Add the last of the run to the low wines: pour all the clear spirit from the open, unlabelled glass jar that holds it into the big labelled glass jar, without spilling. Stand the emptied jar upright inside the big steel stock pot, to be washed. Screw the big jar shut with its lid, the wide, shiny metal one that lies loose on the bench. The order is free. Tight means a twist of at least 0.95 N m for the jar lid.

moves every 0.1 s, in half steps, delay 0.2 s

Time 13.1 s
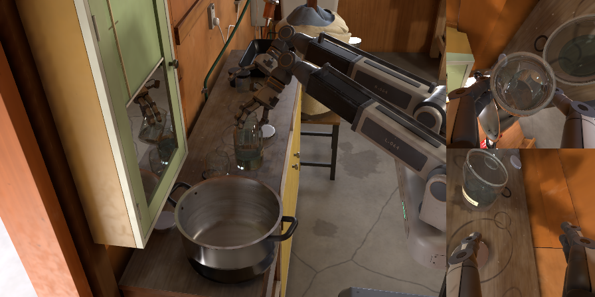C534 R510701627435564459425438523126t500425646i512574647m488574647e568667635 L506701564439571465556570544067t500544645i512460647m488460646e560663566

L494490508462516506500
L496490509461514507500
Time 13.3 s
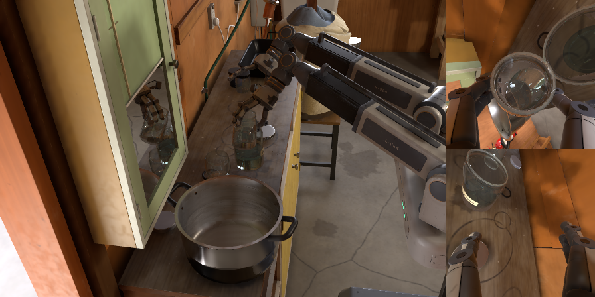C534 R510701627435564459425438523126t500425646i512574647m488574647e568667635 L505701565435565460557576531067t500544645i512460647m488460646e560665569

L498490511460514509500
L498488511460512509500
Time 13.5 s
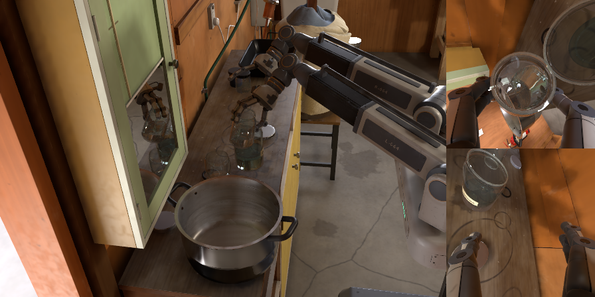C534 R510701627435564459425438523126t500425646i512574647m488574647e568667635 L504700566432558456557580517067t500544645i512460647m488460646e561668573

L499486512460510509500
L501484513459508511500
